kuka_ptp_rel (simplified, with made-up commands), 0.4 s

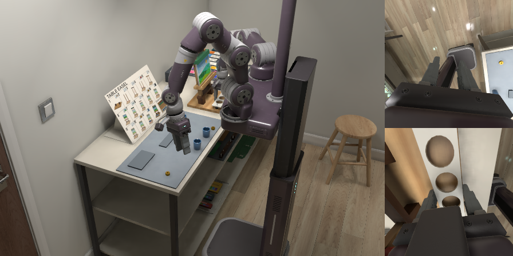R joints 46 83 16 54 1 27 42, 381 -524 846, 1 0 -100, -100 -1 -1, 57. L joints 47 7 26 124 -27 33 -142, 192 410 1160, -25 9 -96, 84 -47 -27, 40. Torso joints 911. Base. Camera -362 1557 2112, 34 -76 -56, -91 -41 0

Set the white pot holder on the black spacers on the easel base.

R: PTP_REL {A1 -0.04, A2 0.11, A3 -0.08, A4 -0.11, A5 -0.10, A6 0.12, A7 0.13}
R: GRIP(74.4)
